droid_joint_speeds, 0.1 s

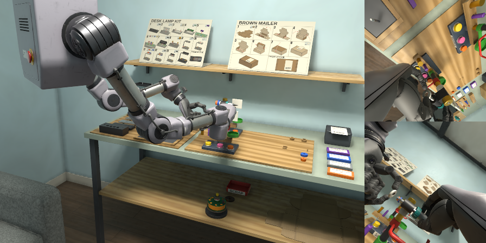R joints 28 -3 66 95 -33 -97, 715 -49 963, 73 47 -50, 39 31 87, 11, tips 14 32 125, 22 59 125, 5 57 125, -12 43 56, -28 40 51. L joints 31 -9 73 35 -75 122, 670 33 957, 50 -87 -1, 0 -1 100, 7, tips 16 -30 108, 22 -60 109, 5 -44 67, -12 -41 59, -27 -38 54. Torso joints 591. Base. Camera -289 -1043 1377, 57 76 -30, 80 -60 2

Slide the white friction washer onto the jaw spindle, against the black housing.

[-0.04, -0.05, 0.07, -0.08, 0.02, 0.05, 1.00, 0.000, 0.000, 0.000, 0.000, 0.000, 0.000, 0.000, 0.000, 0.000, 0.000, 0.000, 0.000, 0.000, 0.000, 0.000, -0.01, 0.01, 0.02, 0.00, -0.01, 0.00, 1.00, 0.000, 0.000, 0.000, 0.000, 0.000, 0.000, 0.000, 0.000, 0.000, 0.000, 0.000, 0.000, 0.000, 0.000, 0.000, 0.000, 0.000, 0.000, 0.00]
